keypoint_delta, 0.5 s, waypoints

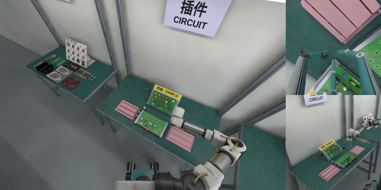R 310 1052 460, 18 96 22, -94 10 34, 33, tips 0 -23 200, 20 11 200, -20 11 199. Base. Camera 1881, 0 81 58, 100 0 0

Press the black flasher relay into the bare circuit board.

R493527483545445579542487530t500500500i500500500m500500500 B500500500
